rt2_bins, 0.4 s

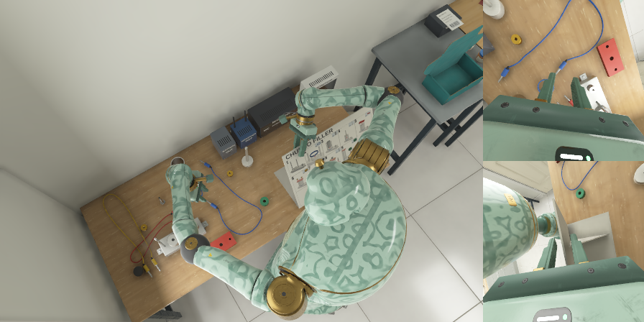R 265 -253 248, -23 59 -77, 78 -36 -51, 28. L 500 63 147, -27 -12 -96, -42 91 1, 32. Base. Camera 57 329 1624, 25 -29 -92, -83 -55 -5

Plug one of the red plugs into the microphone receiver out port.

0 143 121 156 128 128 128 191 128 128 128 128 128 128 182 128 128 128
